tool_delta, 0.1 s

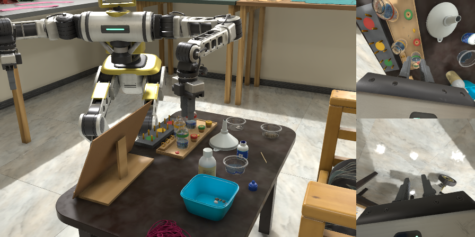R -613 413 1292, -1 100 0, -45 0 90, 30. L 28 468 1127, 0 100 0, 60 0 -80, 23. Base. Camera 586, 0 39 92, 100 1 0

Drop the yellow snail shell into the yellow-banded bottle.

R500500500 L522495501500500540500 B500500500
